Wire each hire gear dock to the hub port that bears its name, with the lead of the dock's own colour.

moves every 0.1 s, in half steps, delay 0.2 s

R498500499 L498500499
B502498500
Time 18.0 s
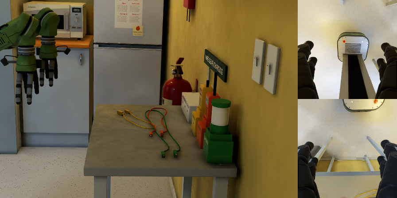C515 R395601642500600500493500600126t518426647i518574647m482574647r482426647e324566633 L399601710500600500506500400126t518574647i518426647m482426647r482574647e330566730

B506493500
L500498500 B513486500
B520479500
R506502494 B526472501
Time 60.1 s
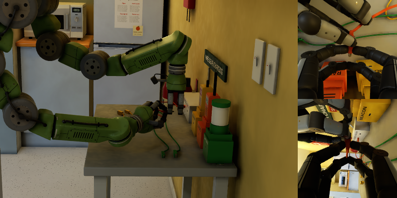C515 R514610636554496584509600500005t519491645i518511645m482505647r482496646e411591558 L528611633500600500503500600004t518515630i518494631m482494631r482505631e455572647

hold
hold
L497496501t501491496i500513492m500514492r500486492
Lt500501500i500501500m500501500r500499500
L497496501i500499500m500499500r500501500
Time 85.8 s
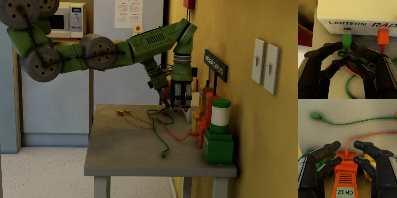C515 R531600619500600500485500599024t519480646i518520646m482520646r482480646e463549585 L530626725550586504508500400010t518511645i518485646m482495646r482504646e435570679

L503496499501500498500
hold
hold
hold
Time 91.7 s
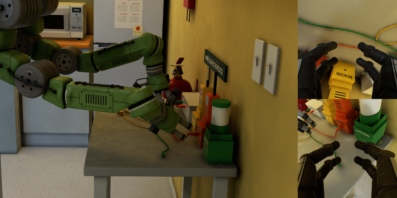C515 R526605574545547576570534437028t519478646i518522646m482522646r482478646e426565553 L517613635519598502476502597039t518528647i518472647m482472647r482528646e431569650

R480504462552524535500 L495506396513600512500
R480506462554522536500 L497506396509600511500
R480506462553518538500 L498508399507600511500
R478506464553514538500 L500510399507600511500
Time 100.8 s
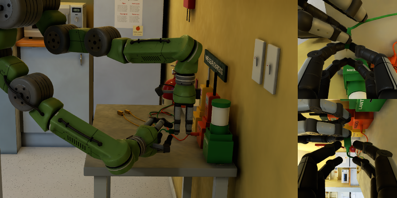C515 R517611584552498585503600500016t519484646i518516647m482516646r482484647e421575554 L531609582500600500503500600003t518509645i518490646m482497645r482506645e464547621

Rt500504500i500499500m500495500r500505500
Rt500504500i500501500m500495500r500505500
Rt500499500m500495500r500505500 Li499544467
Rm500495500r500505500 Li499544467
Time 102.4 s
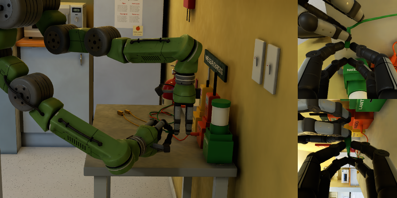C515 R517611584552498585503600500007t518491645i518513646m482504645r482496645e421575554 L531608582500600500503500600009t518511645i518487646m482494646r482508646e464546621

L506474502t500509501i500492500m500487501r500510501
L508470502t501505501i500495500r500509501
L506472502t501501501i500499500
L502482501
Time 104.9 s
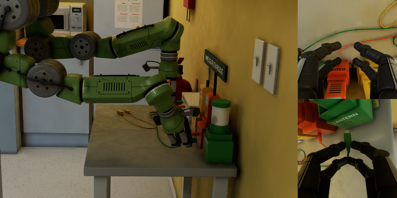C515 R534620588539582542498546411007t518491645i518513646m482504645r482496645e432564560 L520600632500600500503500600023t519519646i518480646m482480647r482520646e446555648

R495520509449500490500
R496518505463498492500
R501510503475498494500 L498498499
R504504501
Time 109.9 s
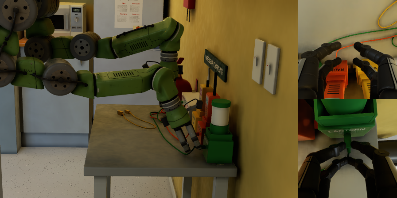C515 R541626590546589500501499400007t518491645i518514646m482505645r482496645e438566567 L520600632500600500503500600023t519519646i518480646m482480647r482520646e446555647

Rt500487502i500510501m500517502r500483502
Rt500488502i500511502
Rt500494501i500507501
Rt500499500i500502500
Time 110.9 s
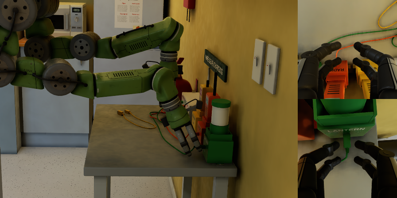C515 R541626589546589500501499400028t518478647i518522647m482522647r482479647e437566567 L520600632500600500503500600023t519519646i518480646m482480647r482520646e446555647

R481468500499500502500
R472454502500500506500
R466446500498500512500
R465444499500500515500
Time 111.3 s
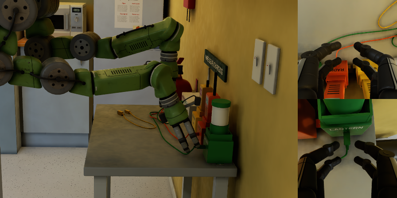C515 R538621589546589500501499400028t518478647i518522647m482522647r482479647e435564566 L520600632500600500503500600023t519519646i518480646m482480647r482520646e446555647

R467450498499500516500
R475462498500500515500
R484474499499500510500
R492486499
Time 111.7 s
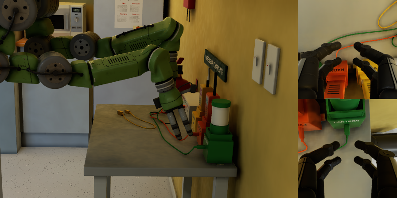C515 R531611589537593500501499400028t518478647i518522647m482522647r482479647e435561566 L520600632500600500503500600023t519519646i518480646m482480647r482520646e446555647

hold
R496498501499500502500
hold
hold
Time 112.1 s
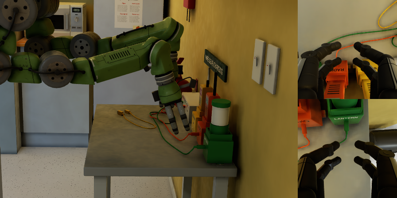C515 R530608589534594499501499400028t518478647i518522647m482522647r482479647e435560566 L520600632500600500503500600023t519519646i518480646m482480647r482520646e446555647

R498500499 B499501500
B495507500
B487518500
B477531500
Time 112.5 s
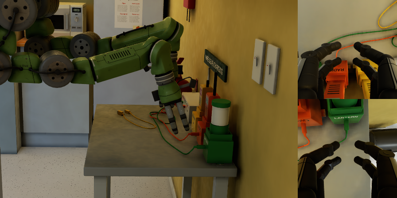C515 R529608589534594499501499400028t518478647i518522647m482522647r482479647e435560567 L520600632500600500503500600023t519519646i518480646m482480647r482520646e446555648

B470541500
B466547500
B466547500
B469543500
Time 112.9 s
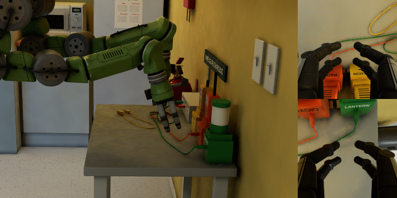C515 R519608601534594499502499400028t518478647i518522647m482522647r482479647e422560581 L509600644500600500503500600023t519519646i518480646m482480647r482520646e433555663

B475534500
B484522500
hold
hold
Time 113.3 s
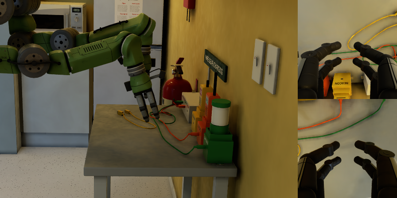C515 R506608618534594499501498400028t518478647i518522647m482522647r482479647e413560594 L496600660500600499503501600023t519519646i518480646m482480647r482520646e424555675

hold
hold
hold
hold
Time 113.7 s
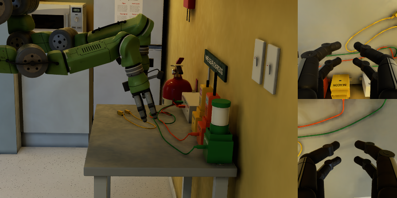C515 R506609617533594499501499400028t518478647i518522647m482522647r482479647e411560595 L496600660500600500503500600023t519519646i518480646m482480647r482520646e422555676

hold
hold
hold
hold
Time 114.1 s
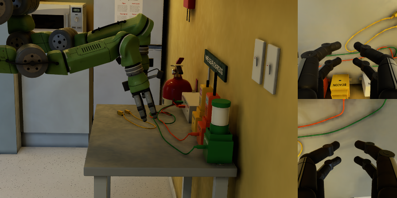C515 R505608619534594499502498400028t518478647i518522647m482522647r482479647e411560595 L495600661500600500503500600023t519519646i518480646m482480647r482520646e422555677

L498500499500498500500t500501500i500499500m500499500r500501500
R504498501506502495500 L493500508500490500500t500507500i500493500m500493500r500507500
R513498504515504492500e504516495 L490500520500476500500t500508500i500492500m500492500r500508500e499498504
R527498507526506489500 L484504537500458500500m500494500
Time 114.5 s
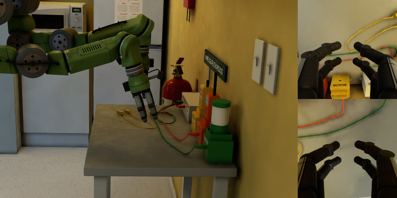C515 R505608618534594499501499400028t518478647i518522647m482522647r482479647e411560595 L496600661500600500502500600024t519520646i518480646m482480647r482520646e421555677

R539498508536508484500e506510494 L480508550500440500500r500503500e479508521
R545500510548510480500 L476510564500422500500
R543502511557512478500 L471514571500410500500
R535500509563512480500 L470518576500404500500
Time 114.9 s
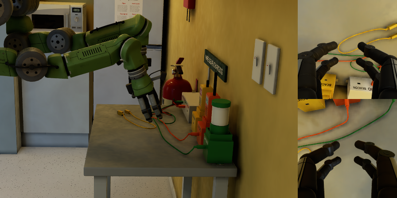C515 R511608620540591513498515401028t518478647i518522647m482522647r482478647e411563594 L493601667500600500475500597039t519527646i518473646m482473647r482527646e418555680

R526500510564510483500 L470520576502404501500
R516502509566508485500 L470524576502404501500
R508504509564504489500 L470526574500404500500
R499502508566502491500 L470530576500404500500
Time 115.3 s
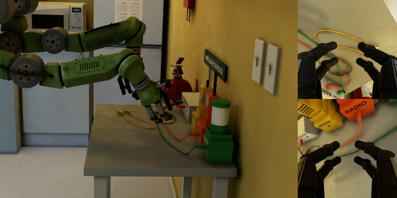C515 R519608623553572545495555417028t518478647i518522647m482522647r482478647e409568589 L487605683500600500420500560039t519528646i518472646m482473647r482527646e411556685

R491502510566500491500 L470532576502404501500
R481504509565498493500 L470536574502406501500
R474504509564494495500 L472536569500414500500
R470504507559492498500 L478534558500428500500
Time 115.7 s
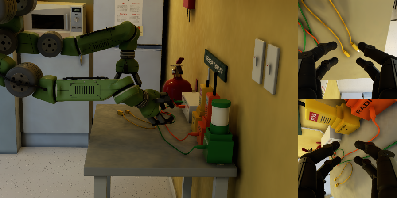C515 R520608626557542570497587450028t518478647i518522647m482522647r482478647e407575586 L481611698500600500400500496039t519528646i518472646m482473647r482527646e405561689

R470502507551492499500 L482530545502444501500
R475502507536492499500 L488524525502464501500
R480500504523494499500 L494516513500482500500
R489500501513496498500 L496508505
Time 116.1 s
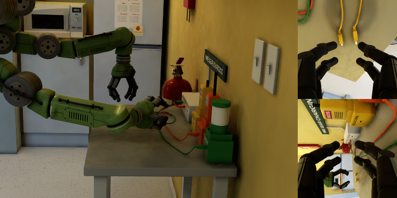C515 R514608628554510583499599489028t518478647i518522647m482522647r482478647e406581585 L476618710500600500416500446039t519528646i518472646m482473647r482527646e402562692

Re493534502 Le504546501
Re491532501
R497498501
hold
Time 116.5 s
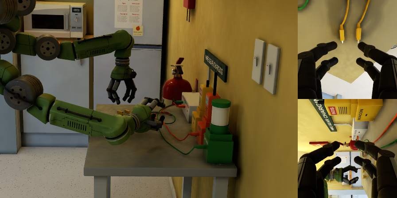C515 R512608628552499585500600501028t518478647i518522647m482522647r482478647e407584585 L476621712500600499421499439039t519528646i518472646m482473647r482527646e402566692

Re504486499 Lt500498500i500502500m500503500r500498500e500490500
L502504501500496500500t500496500i500504500m500505500r500495500
L507514504501494498500t500496500m500505500
L510528507503492499500t500496500i500504500m500505500r500495500
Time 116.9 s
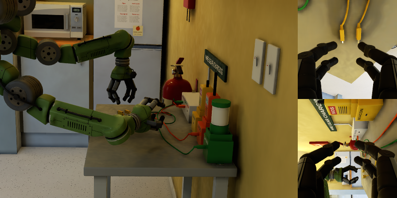C515 R512608629552499585500600500028t518478647i518522647m482522647r482478647e407582585 L476620712500600500421500439037t519526646i518473646m482474647r482527646e402567692

L512534508500492500500t500496500i500504500m500505500r500495500
L509536505500494500500t500496500i500504500m500505500
L504534501t500496500i500504500m500505500r500496500
L500524500t500496500i500504500m500505500r500496500
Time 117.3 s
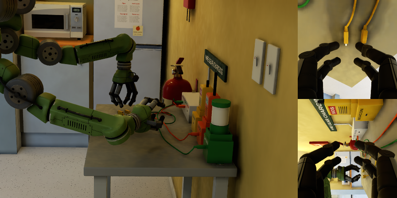C515 R512608628552500585500600500028t518478647i518522647m482522647r482478647e407582584 L478627714499600500424499435027t519521646i518478646m482480647r482520646e404570693

L498514499t500496500i500504500m500505500r500496500
L498506499t500496500i500504500m500505500r500495500
Lt500496500i500504500m500505500r500495500
L498502499500502500500t500496500i500504500m500505500r500495500
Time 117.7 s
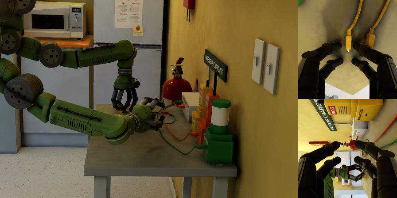C515 R512608629552500585500600500028t518478647i518522647m482522647r482478647e407582585 L479631714500600500425500434019t519517646i518482646m482485647r482517646e404571693

Lt500496500i500504500m500505500r500495500
Lt500496500i500504500m500505500r500495500
Lt500496500i500504500m500505500r500495500
Lt500501500i500499500m500505500r500495500
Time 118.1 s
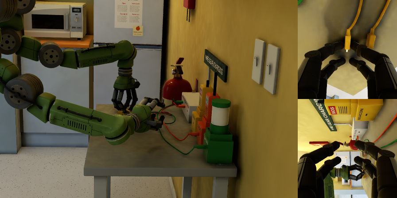C515 R512608628552500585500600500028t518478647i518522647m482522647r482478647e407582585 L479631714500600500424500435009t519511646i518487646m482490647r482510646e404571693

Lt500494497i500509496m500508496r500492496
Lt500481490i500527485m500525484r500475484
Lt500470481i500541472m500539469r500461470
Lt500468479i500544468m500542465r500459466
